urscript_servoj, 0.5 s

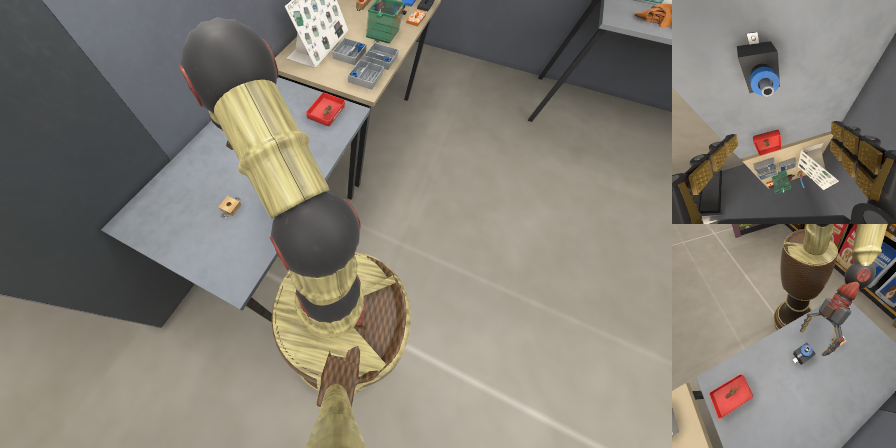R joints 46 5 46 88 -72 24 126, 420 -552 227, 7 -63 -77, 94 -22 27, 132. Torso joints 263. Camera -10 125 935, 10 -45 -89, -97 -23 0
servoj([0.7948, 0.0928, 0.7977, 1.5296, -1.2530, 0.4275, 2.2057])
rq_move(0)
set_torso([0.263])

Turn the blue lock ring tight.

servoj([0.7840, 0.0510, 0.8649, 1.5060, -1.3565, 0.4425, 2.2897])
